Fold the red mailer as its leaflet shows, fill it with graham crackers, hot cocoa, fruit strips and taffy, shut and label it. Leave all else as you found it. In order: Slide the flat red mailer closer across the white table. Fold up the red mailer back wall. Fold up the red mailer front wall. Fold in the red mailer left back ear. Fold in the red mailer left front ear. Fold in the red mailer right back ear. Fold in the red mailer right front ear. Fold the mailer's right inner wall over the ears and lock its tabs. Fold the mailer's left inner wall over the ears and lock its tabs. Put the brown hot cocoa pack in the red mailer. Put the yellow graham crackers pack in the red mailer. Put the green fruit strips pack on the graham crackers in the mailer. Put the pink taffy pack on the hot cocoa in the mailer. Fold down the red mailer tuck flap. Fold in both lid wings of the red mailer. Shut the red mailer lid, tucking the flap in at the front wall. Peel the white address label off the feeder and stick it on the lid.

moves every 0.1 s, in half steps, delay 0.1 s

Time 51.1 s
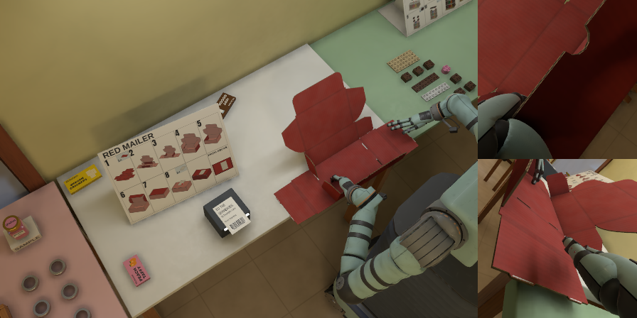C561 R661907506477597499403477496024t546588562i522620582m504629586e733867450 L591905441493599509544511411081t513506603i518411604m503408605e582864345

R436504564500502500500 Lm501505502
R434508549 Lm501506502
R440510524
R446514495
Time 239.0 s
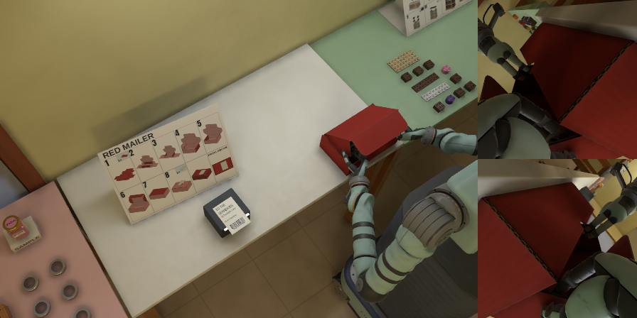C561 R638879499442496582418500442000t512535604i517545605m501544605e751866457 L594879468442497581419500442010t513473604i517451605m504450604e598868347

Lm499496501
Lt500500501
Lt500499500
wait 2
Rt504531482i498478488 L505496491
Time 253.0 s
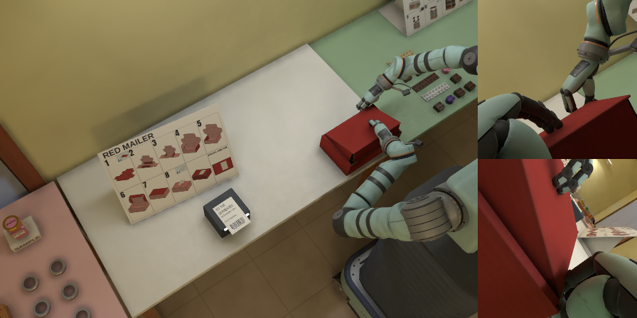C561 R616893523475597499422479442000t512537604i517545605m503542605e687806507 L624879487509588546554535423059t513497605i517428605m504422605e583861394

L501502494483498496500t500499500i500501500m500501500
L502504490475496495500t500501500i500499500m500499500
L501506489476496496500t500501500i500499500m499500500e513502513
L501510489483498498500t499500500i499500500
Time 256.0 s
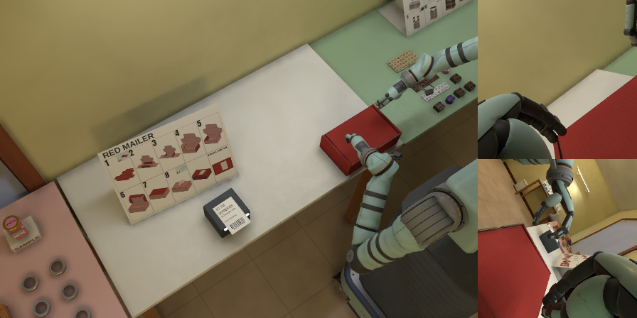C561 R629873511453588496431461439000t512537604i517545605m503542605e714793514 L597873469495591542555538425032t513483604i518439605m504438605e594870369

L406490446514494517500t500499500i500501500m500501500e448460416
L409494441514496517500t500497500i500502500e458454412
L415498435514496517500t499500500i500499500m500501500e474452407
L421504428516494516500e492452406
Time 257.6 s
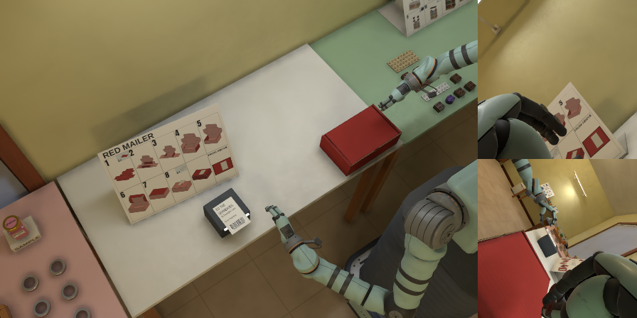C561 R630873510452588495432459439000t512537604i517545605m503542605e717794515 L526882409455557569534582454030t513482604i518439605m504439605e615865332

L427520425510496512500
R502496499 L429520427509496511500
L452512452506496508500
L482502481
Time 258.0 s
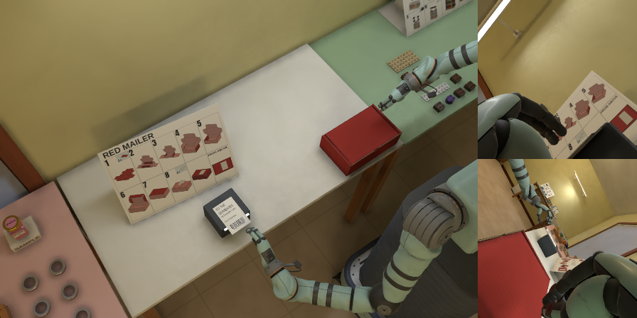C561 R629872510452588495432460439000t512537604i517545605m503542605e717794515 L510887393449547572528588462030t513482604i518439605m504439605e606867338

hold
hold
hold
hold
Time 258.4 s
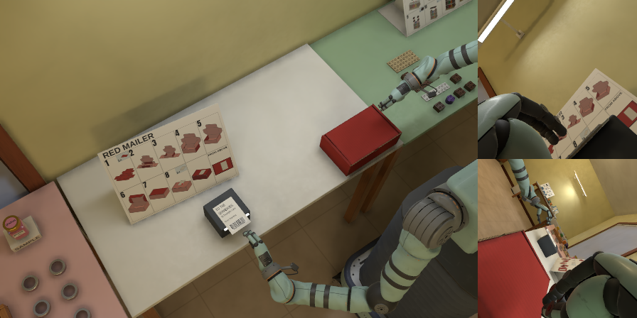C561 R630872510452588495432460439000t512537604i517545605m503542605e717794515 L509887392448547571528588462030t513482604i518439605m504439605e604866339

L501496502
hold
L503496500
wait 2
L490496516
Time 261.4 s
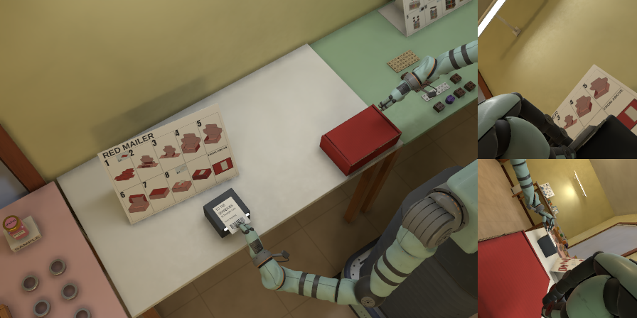C561 R630872510452588495432460439000t512537604i517545605m503542605e717794515 L502886402448546571527589463000t513467604i518458606m504457606e595865342

Le471468462
Le469466466
Le467464470
Le465462474
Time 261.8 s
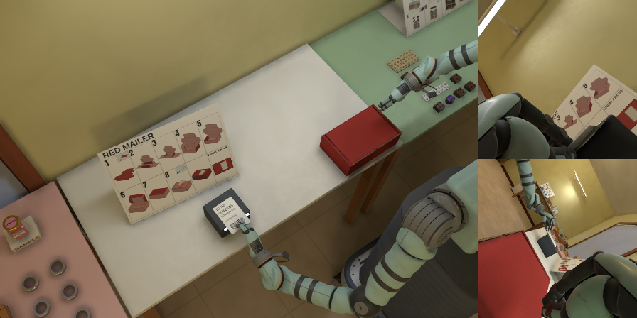C561 R630872510452588495432460439000t512537604i517545605m503542605e717794515 L502886402448546572527589463000t513467605i518458606m504457606e590858334

Le462460477
Lt502487495e461458481
Le459456488
L503500500e457454492
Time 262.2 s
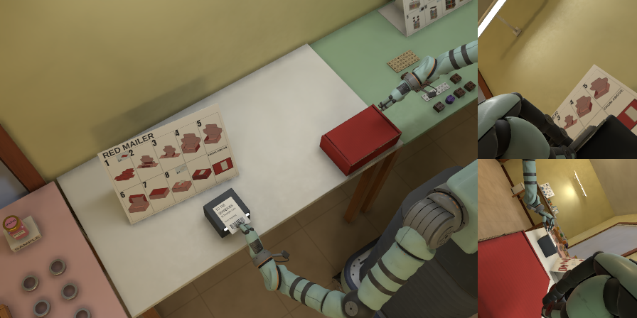C561 R630872510452588495432460439000t512537604i517545605m503542605e717794515 L502886402448546572527589463000t513467604i518458606m504457606e582850329

Le453454497
Le453452503
L501498502e452452511
Le453454518
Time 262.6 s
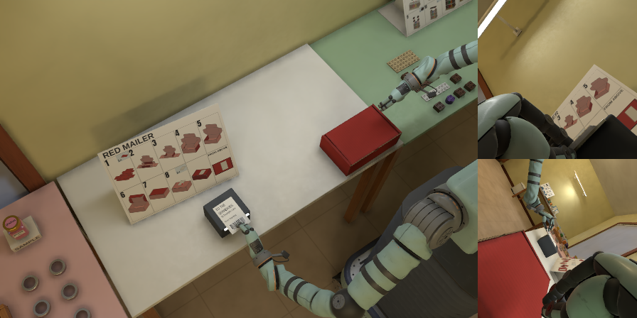C561 R629872510452588495432460439000t512537604i517545605m503542605e717794515 L502886402448546572527589463000t513467604i518458606m504457606e573840328

Le454456523
L502492499
L502482499500500500500
L503472500505500503500
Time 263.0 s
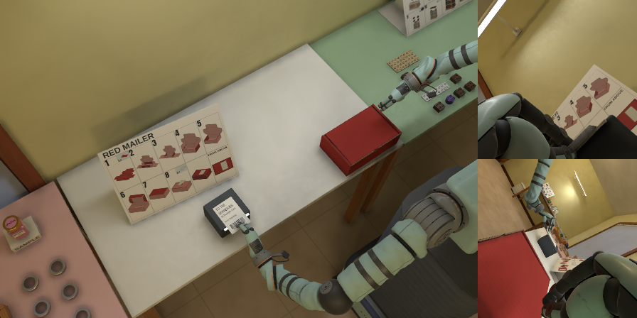C561 R629873510452588495432460439000t512537604i517545605m503542605e717794515 L502886402448546571528589463000t514467604i518458605m504457606e565831331

L503462497509500508500
L507450496515500511500
L512442498520500515500
L525448511521500516500
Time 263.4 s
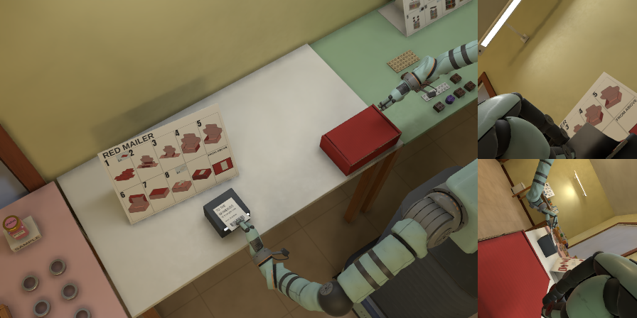C561 R629872510452588495432460439000t512537604i517545605m503542605e717794515 L502878402446539574523592469000t514467604i518458605m504458605e565829329

L545458525517500514500
L566470541512502508500
L582482551e514512491
L591490559e516520494
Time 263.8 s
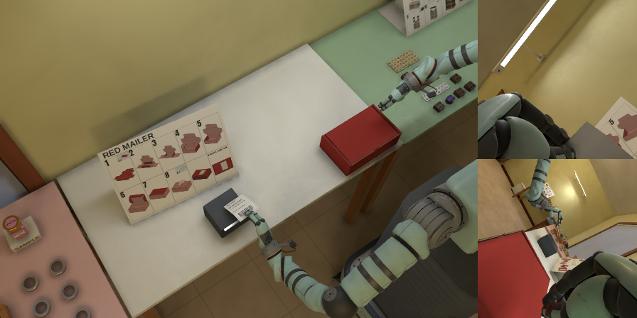C561 R629872510452588495432460439000t512537604i517545605m503542605e717794515 L511869407443525578515597480000t514467604i518458605m504458605e568830326

L594492562e520530499
L594490562e524538504
L595490561e528544508
L595494561e530550514
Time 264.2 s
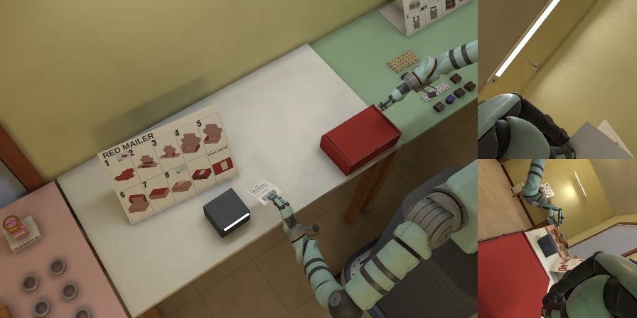C561 R629872510452588495432460439000t512537604i517545605m503542605e717794515 L530868421442524578515597481000t514467604i518458605m504458605e572836325

L595494564e531556521
L595494564503502500500e534558529
L597496563e538560533
L597496563
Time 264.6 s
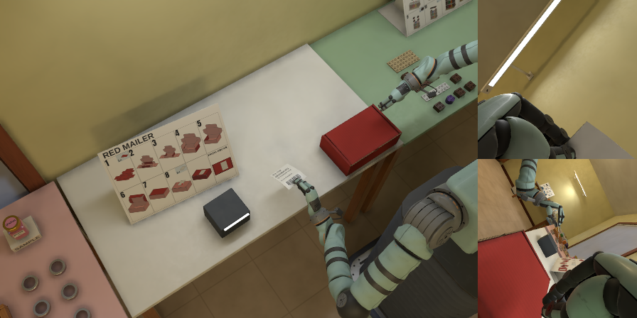C561 R629873510452588495432460439000t512537604i517545605m503542605e717794515 L551867434442523578515597482000t514467604i518458605m504458605e580848329

L594496562
L594494562503502500500
L595496564
L595500564502504499500
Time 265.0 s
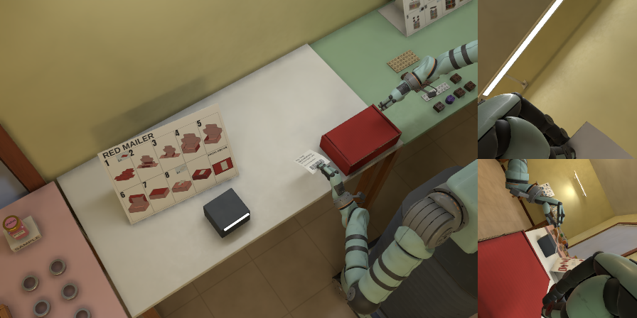C561 R630872510452588495432460439000t512537604i517545605m503542605e717794515 L571866448442522578515597483000t514467604i518458605m504458605e591861338

L593502565502504499500e548540564
L591508565503504500500
L589514566504504499500
L589516566504502499500
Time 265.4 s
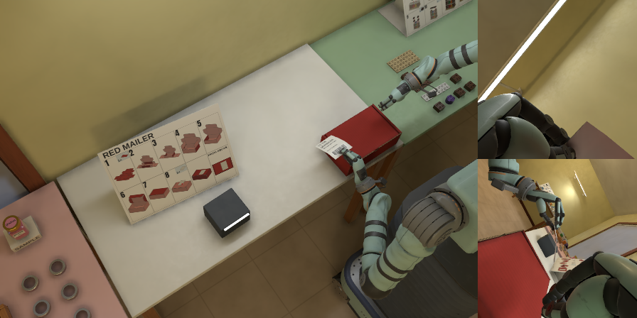C561 R630872510452588495432460439000t512537604i517545605m503542605e717794515 L591867462443521580515598485000t514467604i518458605m504458605e603871352

L588518565504502499500e544516581
L588518565504504499500e539510582
L587518563504504499500e547504581
L557510541
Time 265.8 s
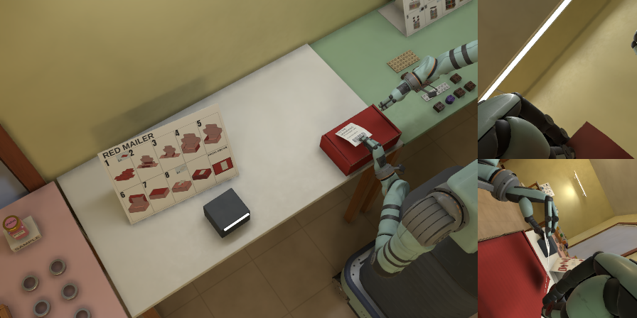C561 R630872510452588495432459439000t512537604i517545605m503542605e717794515 L610872477444518581515598489000t514466604i518458605m504458605e615875369

L522500513
hold
L499498496
hold
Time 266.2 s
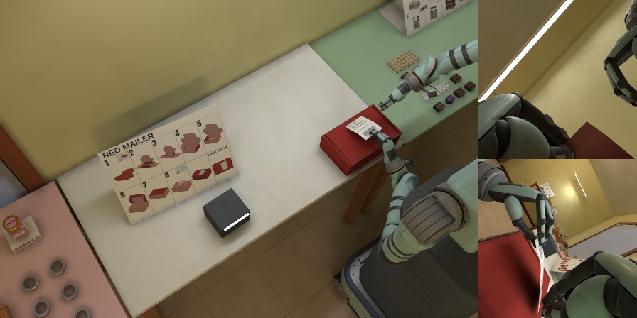C561 R630872510452588495432459439000t512537604i517545605m503542605e717794515 L618873483445517582515598490000t514466604i518458605m504458605e619875376

hold
R488502489 L497504497499498498500
R471506477 L495512497497496497500
R470504476 L493516495493496495500
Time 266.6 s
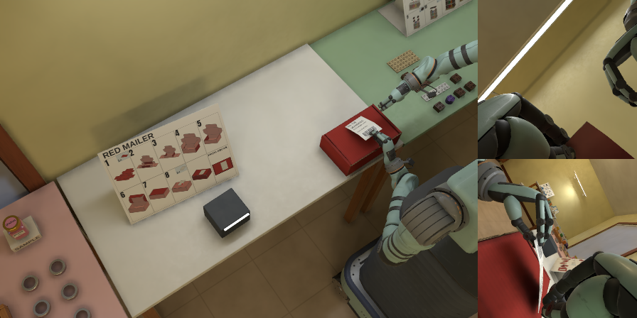C561 R629873509452588495432459439000t512537604i517545605m503542605e716795515 L618874483444518581516598489000t514466604i518458605m504458605e620875376

R477502482 L496514495487498490500
R488500489 L499512496480498485500
R495498494 L500510497476500484500
L500508497473502481500
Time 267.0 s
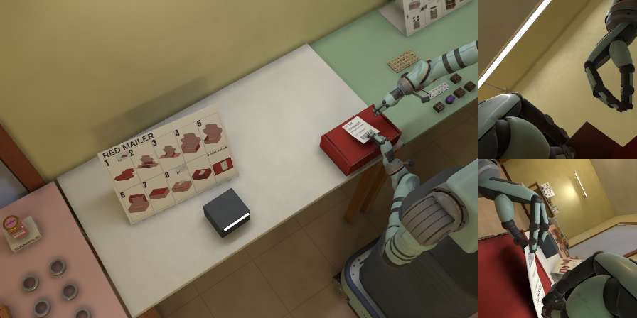C561 R624874506452588495432460439000t512537604i517545605m503542605e713797514 L616878482444530578523595480000t514466604i518458605m504458605e623875374

L500506497475502479500e516500484
L499502498483502486500
hold
hold
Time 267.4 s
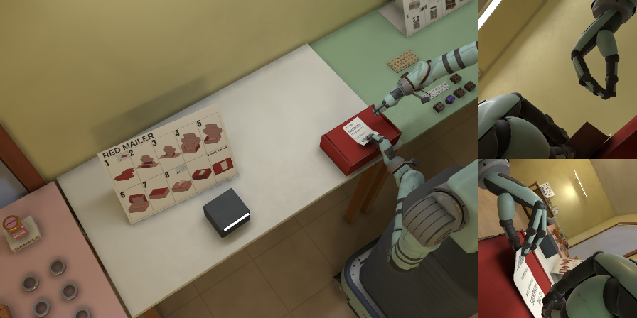C561 R624874506452588495432459439000t512537604i517545605m503542605e712797514 L617881482451549572534587464000t514466604i518458605m504458605e626875370

hold
hold
hold
L500498497
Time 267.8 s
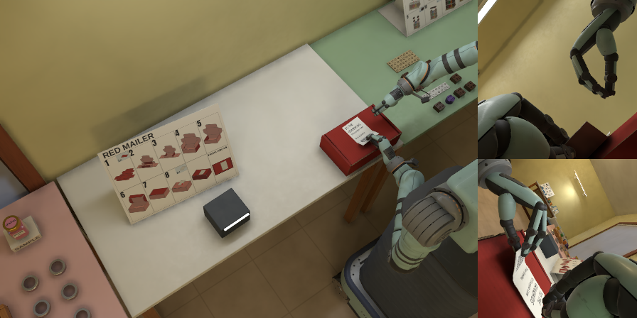C561 R623874506452588495432459439000t512537604i517545605m503542605e713797514 L617881482451550571535586463000t514466604i518458605m504458605e627875370

L499498496
hold
hold
R474502488 L502498496498502501500
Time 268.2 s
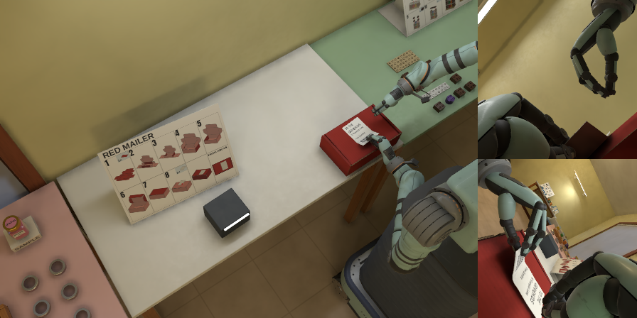C561 R623874506452588495432459439000t512537604i517545605m503542605e713797514 L617881482451550571535586463000t514466604i518458605m504458605e627875370

R450508477 L502498496498506504500
R441512473 L499498496497506505500
R444512476 L499496496497504505500
R455516480 L502496496498504504500
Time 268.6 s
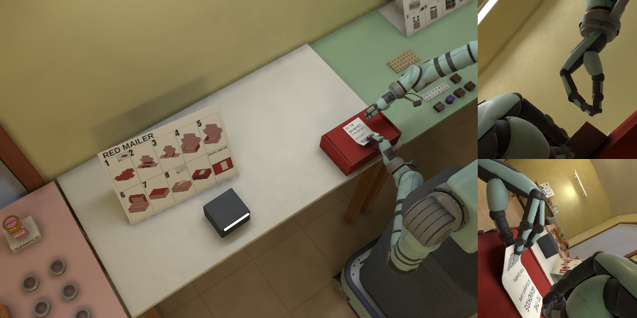C561 R615876502452588495432459439000t512537604i517545605m503542605e705800513 L617881482452550572531587461000t514466604i518458605m504458605e625875369

R470520483
R483522488
R492520494
R499520496
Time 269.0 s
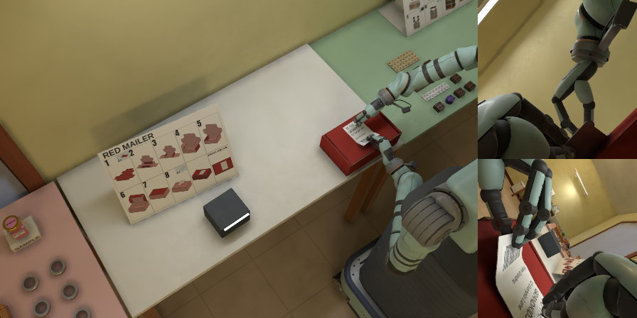C561 R607881499452588495432459439000t512537604i517545605m503542605e698805511 L617881481452550572529587460000t514466604i518458605m504458605e625875368

R500518497
R500512497
Rt502504499i500493498m500496499
R497508497500500500500t503508497i500490497m501494498 Li499508497m499505497
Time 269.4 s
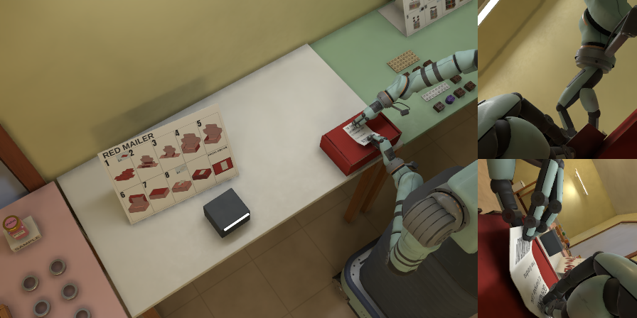C561 R607884499452588495432459439000t511541603i517547605m503543606e697808511 L617880481452550572529587460000t514467604i518458605m504458605e625875368

Ri499490496m501494497
hold
hold
hold
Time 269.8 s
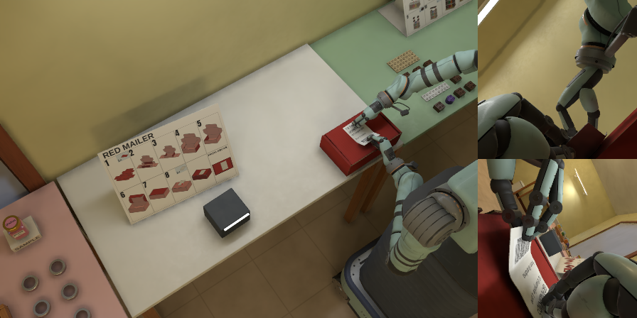C561 R607884499452587495432459439000t511541603i518545605m504542606e698808511 L617881481452550572529587460000t513467604i518459605m503458605e625875368

Rt503508497
L497498500
hold
hold
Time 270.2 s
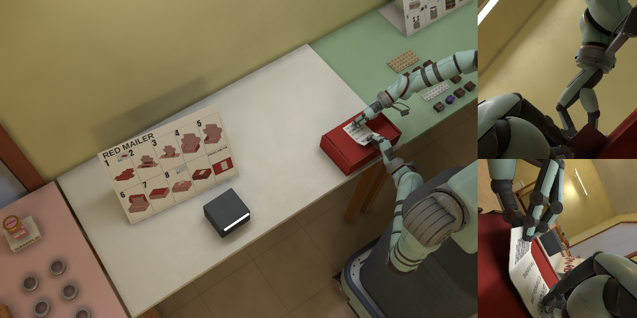C561 R607884499452587495432459439000t511541602i517545605m504543606e698808511 L617881481452550572529587460000t513467604i518459605m503458605e624875368

L497496497t502491497i499506498m501503498
L497494497t501497499i500502499m500501499
L499494498t500501500i500499500m500499500
L499492498m500499500
